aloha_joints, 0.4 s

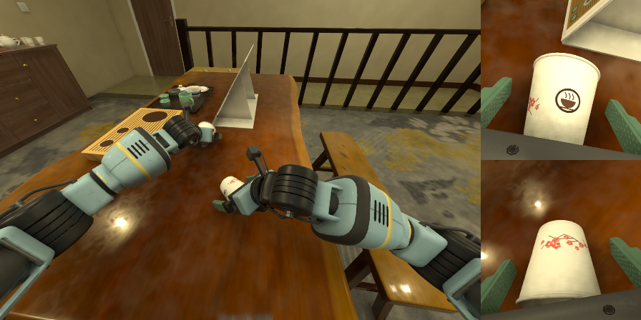R joints 93 26 -64 119 -141 73 36, 538 16 787, 53 51 -68, 70 -72 0, 110. L joints 104 20 -62 66 -151 53 41, 815 140 788, 81 -11 -57, -14 -99 0, 110. Torso joints 250. Base. Head 0 41. Camera 245 0 1158, 75 0 -66, 0 -100 0
[1.814, 0.341, -1.087, 1.159, -2.627, 0.918, 0.716, 1.00, 1.617, 0.450, -1.111, 2.070, -2.458, 1.271, 0.625, 1.00, 0.250, 0.000, 0.000, 0.000, 0.001, 0.719]

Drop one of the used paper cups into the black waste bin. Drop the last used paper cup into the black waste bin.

[1.814, 0.342, -1.087, 1.160, -2.626, 0.918, 0.715, 0.57, 1.618, 0.450, -1.111, 2.070, -2.457, 1.271, 0.625, 0.56, 0.250, 0.000, 0.000, 0.000, 0.000, 0.719]
